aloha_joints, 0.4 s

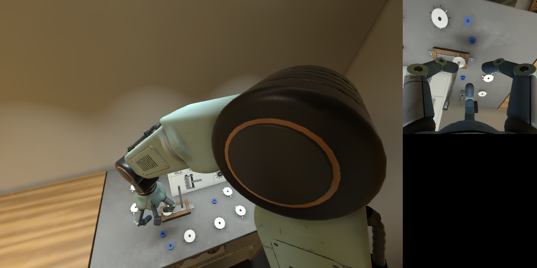R joints -37 16 112 -7 46 -29, 340 258 985, 0 -1 -100, 34 94 -1, 48, tips 0 -31 133, 28 16 133, -28 16 133. Torso joints 273. Base. Camera 54 184 1534, 74 -24 -63, -30 -95 0
[-0.643, 0.271, 1.963, -0.123, 0.802, -0.504, 0.33, 0.000, -0.031, 0.133, 0.028, 0.016, 0.133, -0.028, 0.016, 0.133, 0.273, 0.000, 0.000, 0.000]

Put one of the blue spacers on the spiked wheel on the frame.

[-0.673, 0.392, 2.094, -0.160, 0.555, -0.809, 0.34, 0.000, -0.032, 0.133, 0.028, 0.016, 0.132, -0.028, 0.015, 0.133, 0.273, 0.000, 0.000, 0.000]
